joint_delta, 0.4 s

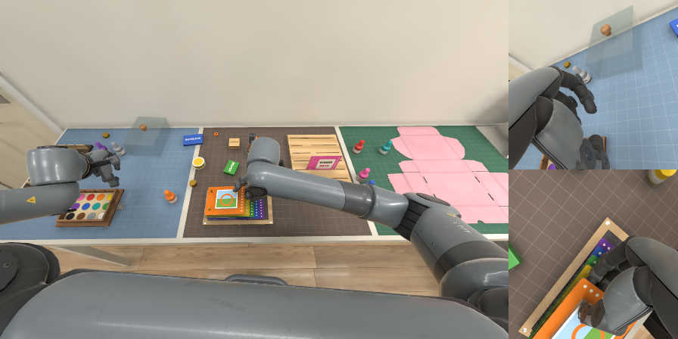R joints 41 32 -66 118 51 -88 169, 414 69 73, -6 72 -69, 7 -69 -72, 21, tips 16 28 123, 25 66 124, 6 65 124, -13 40 66. L joints 57 120 -105 135 20 -38 106, 411 457 133, -1 -1 -100, -85 -53 1, 15, tips 18 -24 107, 26 -68 109, 6 -44 75, -13 -40 66. Torso joints 697. Base. Head 4 56. Camera 120 6 640, 56 4 -83, 7 -100 0

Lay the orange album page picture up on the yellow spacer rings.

R486574547564529489464501t500500500i500500501m500501500r500500500 L543350568491591356492501t500500500i500501500m500500500r500500500 B500500500
